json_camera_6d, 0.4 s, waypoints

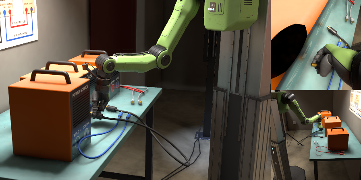R -183 99 1637, -36 90 -26, 21 35 91, 11, tips -3 35 120, 23 55 122, 7 67 126, -10 43 55. Base. Camera 588, 1 -96 -27
{"arm": {"position": [-0.183, 0.099, 1.637], "rotation": [-0.910, -0.273, 0.311, 0.207, 0.350, 0.913], "gripper": 0.011, "thumb": [-0.003, 0.035, 0.120], "index": [0.023, 0.055, 0.122], "middle": [0.007, 0.067, 0.126], "ring": [-0.010, 0.043, 0.055]}, "base": [0.000, 0.000, 0.000]}

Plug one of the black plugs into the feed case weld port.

{"arm": {"position": [-0.194, 0.097, 1.638], "rotation": [-0.911, -0.272, 0.310, 0.209, 0.342, 0.916], "gripper": 0.000, "thumb": [0.013, 0.064, 0.108], "index": [0.021, 0.045, 0.118], "middle": [0.005, 0.046, 0.116], "ring": [-0.010, 0.043, 0.055]}, "base": [0.000, 0.000, 0.000]}
